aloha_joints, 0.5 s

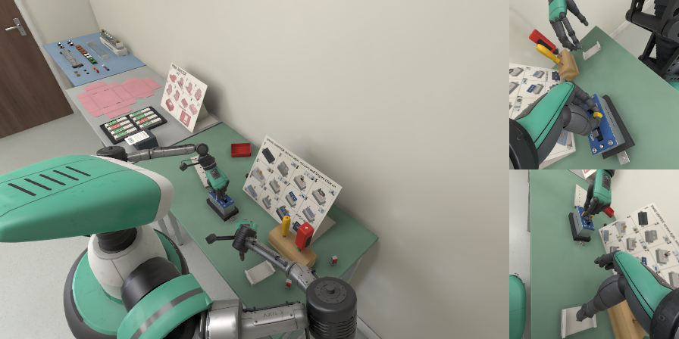R joints 99 38 -120 129 43 -43 62, 336 11 133, 1 0 -100, 62 78 1, 96, tips 15 -12 123, 21 106 124, 4 106 125, -13 107 122, -28 104 102. L joints 36 67 -46 97 104 -72 -74, 405 280 99, 0 3 -100, 0 100 3, 0, tips 12 -35 124, 17 -55 125, 7 -45 63, -10 -43 56, -22 -42 51. Torso joints 369. Base. Camera 26 -442 1036, 45 55 -70, 77 -64 -1
[0.626, 1.163, -0.800, 1.690, 1.813, -1.250, -1.298, 0.00, 0.012, -0.035, 0.124, 0.017, -0.055, 0.125, 0.007, -0.045, 0.063, -0.010, -0.043, 0.056, -0.022, -0.042, 0.051, 1.726, 0.666, -2.086, 2.258, 0.744, -0.752, 1.081, 1.00, 0.015, -0.012, 0.123, 0.021, 0.106, 0.124, 0.004, 0.106, 0.125, -0.013, 0.107, 0.122, -0.028, 0.104, 0.102, 0.369, 0.000, 0.000, 0.000]

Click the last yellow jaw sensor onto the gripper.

[0.627, 1.162, -0.801, 1.690, 1.812, -1.251, -1.296, 0.11, 0.013, -0.028, 0.124, 0.015, -0.064, 0.125, 0.007, -0.045, 0.067, -0.010, -0.041, 0.059, -0.022, -0.041, 0.055, 1.726, 0.666, -2.086, 2.257, 0.744, -0.752, 1.081, 1.00, 0.015, -0.012, 0.123, 0.021, 0.106, 0.124, 0.004, 0.106, 0.125, -0.013, 0.107, 0.122, -0.028, 0.104, 0.102, 0.369, 0.000, 0.000, 0.000]
